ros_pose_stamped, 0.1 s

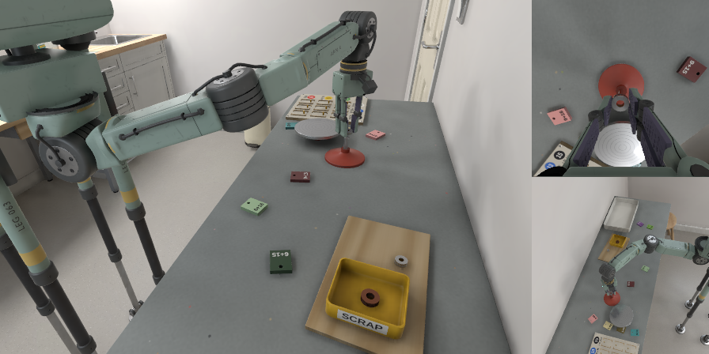R 640 491 97, 0 0 -100, -61 -79 0, 26. Camera 891 -302 452, -47 71 -53, 85 53 -5
pose: {position: {x: 0.6404, y: 0.4907, z: 0.0967}, orientation: {x: -0.947, y: 0.322, z: -0.002, w: 0.000}}
gripper: {position: 0.0263}

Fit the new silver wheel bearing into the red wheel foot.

pose: {position: {x: 0.6413, y: 0.4879, z: 0.0948}, orientation: {x: -0.947, y: 0.323, z: -0.001, w: 0.001}}
gripper: {position: 0.0006}
